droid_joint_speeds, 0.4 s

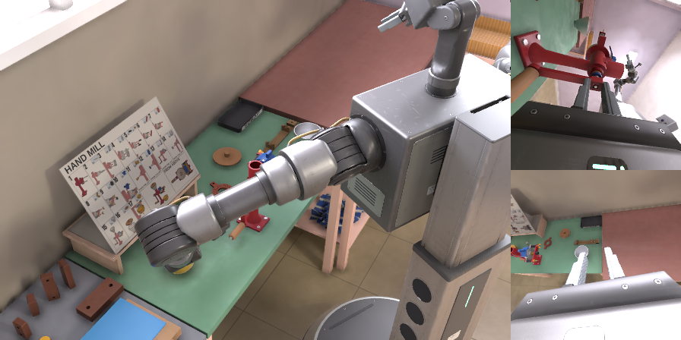R joints 111 66 -78 131 -66 1 -55, 511 -272 1112, 60 45 -66, 60 -80 0, 32. L joints 34 80 -94 104 26 55 -37, 350 332 829, 27 -96 0, 0 0 100, 21. Torso joints 659. Base. Camera -634 892 1908, 64 -40 -65, -53 -85 0

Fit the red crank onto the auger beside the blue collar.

[0.00, 0.00, 0.00, 0.00, 0.00, 0.00, 0.00, 0.70, 0.02, -0.03, 0.01, 0.03, -0.04, -0.06, -0.02, 0.92, 0.000, 0.000, 0.000, 0.000]
